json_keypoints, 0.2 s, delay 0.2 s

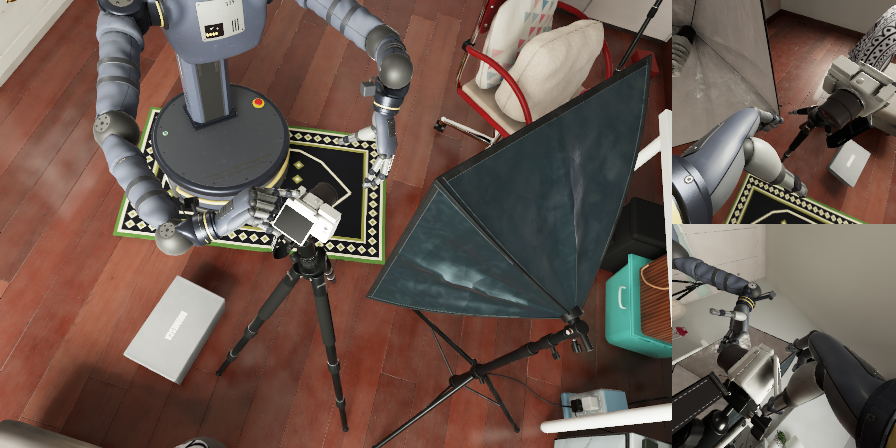R 730 -120 947, 45 83 -33, -24 47 85, 64, tips 16 -7 125, 15 100 126, 7 44 74, -10 40 66, -22 39 59. L 662 97 906, -16 -53 -83, -96 -10 25, 96, tips 15 12 123, 21 -106 124, 4 -106 125, -13 -107 122, -28 -104 102. Camera 1125 -356 1817, -33 32 -89, 48 86 14
{"right": {"points": [675.5, -219.8, 987.0, 739.9, -140.2, 911.6, 720.0, -100.8, 982.9], "thumb": [15.5, -7.2, 124.6], "index": [14.8, 99.5, 125.7], "middle": [6.7, 43.9, 73.7], "ring": [-10.0, 40.1, 65.9], "little": [-21.7, 39.2, 59.4]}, "left": {"points": [681.8, 161.5, 1005.9, 606.3, 91.8, 921.0, 717.9, 103.1, 891.6], "thumb": [15.0, 12.0, 123.1], "index": [21.1, -105.6, 124.2], "middle": [4.0, -106.2, 125.3], "ring": [-12.6, -106.9, 121.5], "little": [-28.2, -104.4, 102.2]}}

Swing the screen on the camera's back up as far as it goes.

{"right": {"points": [680.9, -231.0, 989.4, 737.6, -135.1, 931.8, 726.9, -114.9, 1001.5], "thumb": [15.0, -7.4, 123.9], "index": [14.7, 100.3, 125.5], "middle": [6.7, 43.2, 73.2], "ring": [-10.1, 40.2, 65.7], "little": [-21.5, 39.4, 59.5]}, "left": {"points": [681.9, 161.3, 1005.8, 606.4, 91.6, 921.0, 718.0, 102.9, 891.6]}}
